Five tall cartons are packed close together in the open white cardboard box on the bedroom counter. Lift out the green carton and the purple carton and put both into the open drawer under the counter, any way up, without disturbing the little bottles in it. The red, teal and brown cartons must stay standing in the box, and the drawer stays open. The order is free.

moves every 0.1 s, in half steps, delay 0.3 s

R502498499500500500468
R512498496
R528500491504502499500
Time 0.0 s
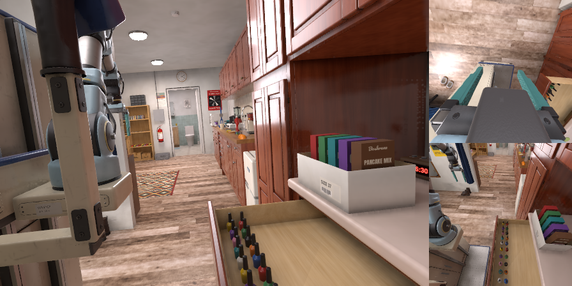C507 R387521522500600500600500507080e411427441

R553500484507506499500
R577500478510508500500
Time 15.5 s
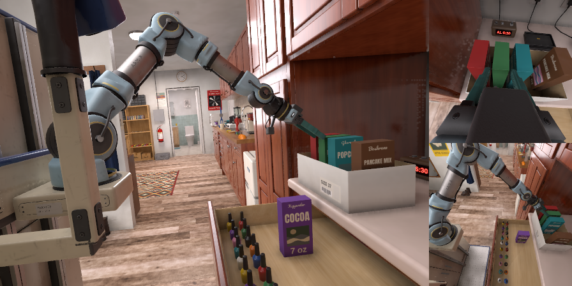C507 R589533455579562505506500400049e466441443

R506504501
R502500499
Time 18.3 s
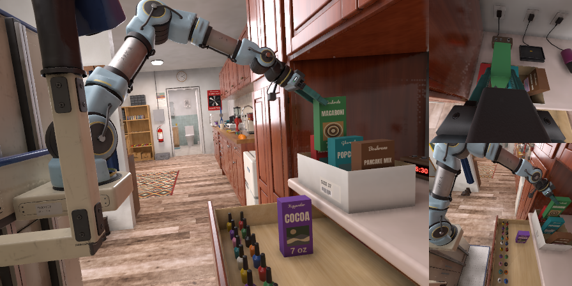C507 R591504455578562505507500400041e458432437

R459498496
R432496497
R409498495
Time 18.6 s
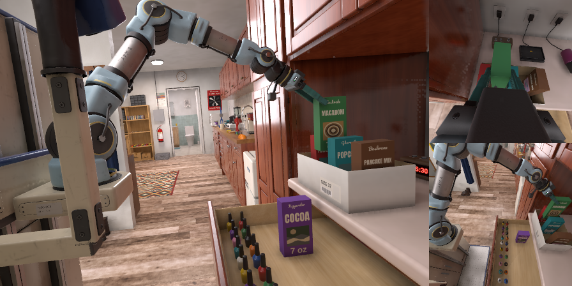C507 R591504455578562505507500400041e458432437

R395498493
R390500492
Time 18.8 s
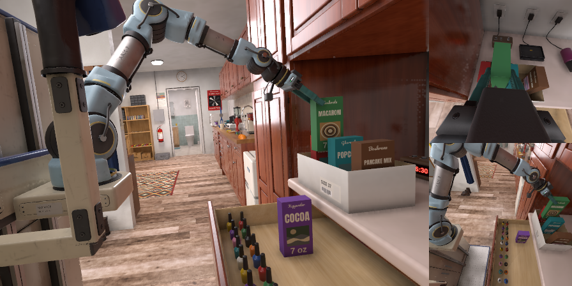C507 R587504454578562505507500400041e455431437

R391508494
R398526493
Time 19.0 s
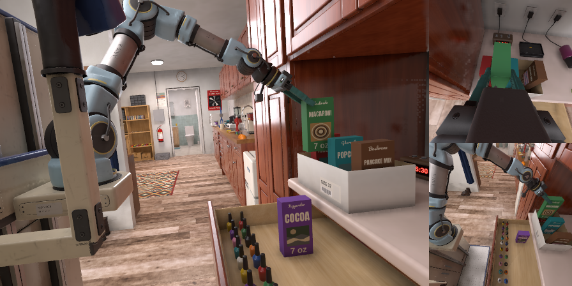C507 R577504454579562505507500400041e446427437

R428558493
R459590494
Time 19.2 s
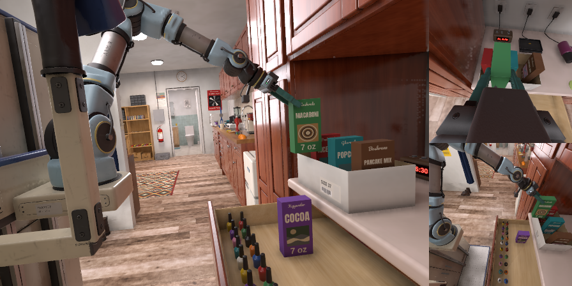C507 R566504453579562505507500400041e436425436

R478608494500500500500
R485610497
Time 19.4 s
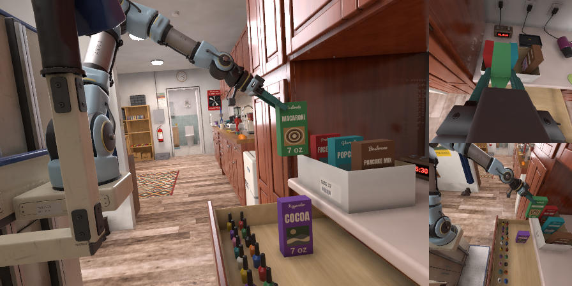C507 R554507452579562505507500400041e427424436

R488610497500498500500
R489610496
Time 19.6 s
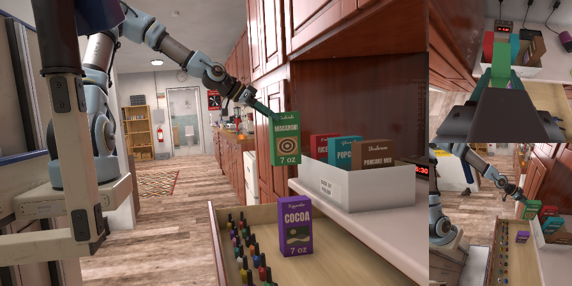C507 R550516452579561505507500400041e426425439

R492610496
R494610499
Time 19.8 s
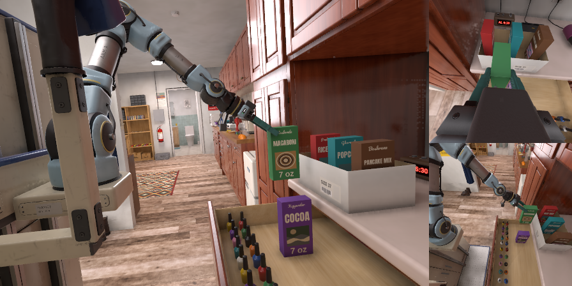C507 R548528451579561505507500400041e431429444

R497610500
R497604500
